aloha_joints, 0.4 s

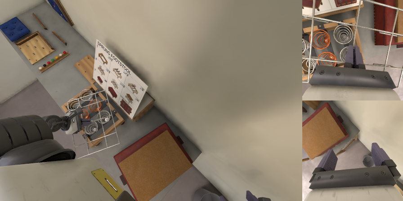R joints 75 90 -123 137 -141 25 17, 284 -315 392, 37 44 -82, 77 -64 0, 94. L joints -60 6 34 124 -112 56 -69, 85 389 272, 50 -28 -82, -49 -87 0, 3. Torso joints 662. Base. Camera 201 36 1005, 26 23 -94, 66 -75 0
[-1.051, 0.112, 0.599, 2.161, -1.950, 0.974, -1.213, 0.03, 1.301, 1.573, -2.152, 2.398, -2.467, 0.441, 0.297, 1.00, 0.662, 0.000, 0.000, 0.000]

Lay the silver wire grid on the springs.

[-0.891, 0.059, 0.819, 2.058, -1.974, 1.067, -1.059, 0.00, 1.301, 1.572, -2.152, 2.398, -2.467, 0.440, 0.298, 1.00, 0.663, 0.000, 0.000, 0.000]
